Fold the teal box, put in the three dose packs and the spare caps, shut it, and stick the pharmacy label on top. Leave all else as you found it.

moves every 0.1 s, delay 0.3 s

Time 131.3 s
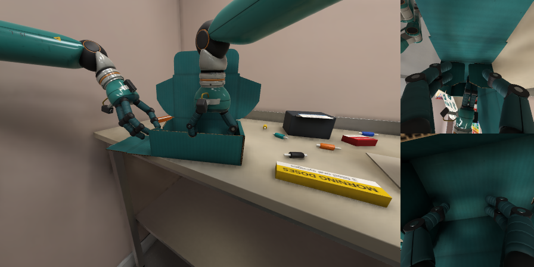C519 R508536338502599510405499531065t500458645i512540646m488540646e555462277 L465526344560579490518499598056t500537645i512464647m488464646e381476294 E522519

L493495500
hold
L500500501
Lt500501501
Lt500506502i500494501m500494502
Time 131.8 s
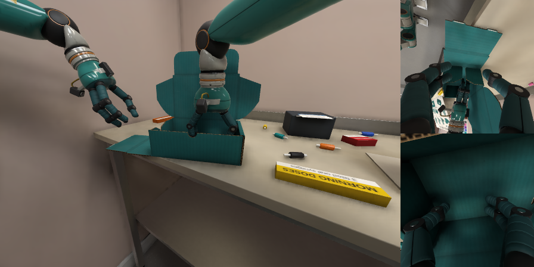C519 R508536338502599510405499531065t500458645i512541646m488540646e555462277 L450518345551586503502495600057t500537645i512463647m488464646e375459285 E522519

Ri500506501 Lt500515503i500484502m500482503
Lt500529501i500471501m500475502
Lt500530498i500471499m500470498
Lt500520497i500482498
Lt500510498i500490498m500488498
Lt500505499i500495499
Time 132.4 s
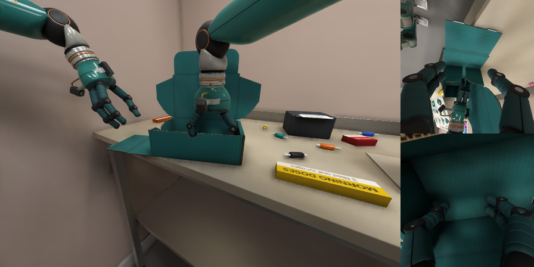C519 R508536338502599510405499531065t500458645i512541646m488540646e555462277 L450517345551586503503495600089t500553648i512447649m488448649e375459285 E522519

Lt500502500
hold
R499503500499499499500t500504500i500499501m500496500 L500501500500499500500t500495500i500504500m500504500
R499498500499494499500t500512500i500489500m500488500 L498501499498495500500t500488500i500512500m500512500
R499493499500490499500t500512500i500488500m500488500 L497500498495491501500t500488500i500512500
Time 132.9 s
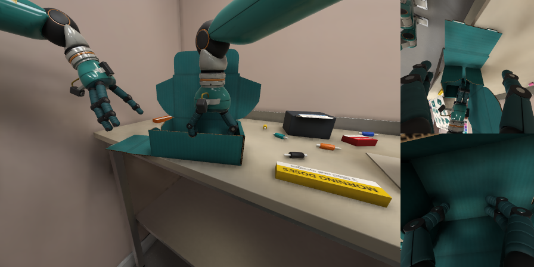C519 R508536338502599510405499531065t500458645i512541646m488540646e555462277 L450517345551586503503495600126t500575645i512426647m488426647e375459285 E522519

R499492499501492499500t500512500i500488500m500488500 L497499498494489501500t500490499i500511499m500510499
Rt500512500i500488500m500488500 L497499497495489501500t500493500i500511500m500510500
R500500499t500512500i500488500m500488500 L497501497495489501500t500495500i500511500m500511500
R500501498t500510500i500487500m500489500 L497501498494488501500t500495500i500512500m500511500
Ri500494500m500495500 L497500498494488501500t500494500i500512497m500511499
